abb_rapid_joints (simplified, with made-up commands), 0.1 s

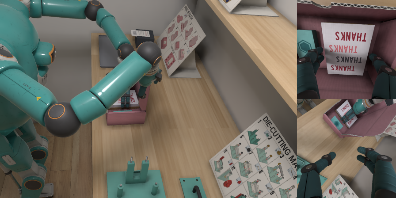R joints 74 70 -33 91 104 -88 -15, 531 -244 1099, 20 47 -86, 55 68 49, 53, tips 0 -36 145, 12 35 147, -12 34 146. L joints 94 31 -84 82 88 -77 -17, 485 7 860, 1 -2 -100, -3 100 -2, 116, tips 0 67 146, 12 -66 147, -12 -66 147. Torso joints 472. Base. Camera 292 -1074 1723, 22 75 -62, 97 -18 13
T_ROB_R: MoveAbsJ [73.5,70.5,-33.1,90.7,103.8,-88.0,-15.0], v10, fine, tool0;
T_ROB_R: g_MoveTo 53.1;
T_ROB_R: Set_thumb [0.0,-35.8,145.5];
T_ROB_R: Set_index [11.5,34.8,146.7];
T_ROB_R: Set_middle [-11.5,33.9,146.2];
T_ROB_L: MoveAbsJ [93.7,31.1,-83.6,82.5,88.1,-76.6,-17.3], v10, fine, tool0;
T_ROB_L: g_MoveTo 116.0;
T_ROB_L: Set_thumb [0.0,67.4,145.9];
T_ROB_L: Set_index [11.5,-65.6,147.0];
T_ROB_L: Set_middle [-11.5,-65.8,147.2];
Set_torso [471.6];
Set_base [0.0,0.0,0.0];

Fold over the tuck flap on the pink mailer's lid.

T_ROB_R: MoveAbsJ [73.6,70.5,-33.1,90.8,103.8,-88.0,-14.9], v10, fine, tool0;
T_ROB_R: g_MoveTo 53.7;
T_ROB_R: Set_thumb [0.0,-35.5,144.9];
T_ROB_R: Set_index [11.5,35.0,146.6];
T_ROB_R: Set_middle [-11.5,34.2,146.3];
T_ROB_L: MoveAbsJ [97.6,33.2,-82.2,84.5,91.7,-79.6,-16.9], v300, fine, tool0;
T_ROB_L: g_MoveTo 115.9;
T_ROB_L: Set_thumb [0.0,67.3,145.9];
T_ROB_L: Set_middle [-11.5,-65.8,147.3];
Set_base [-0.1,0.0,0.0];
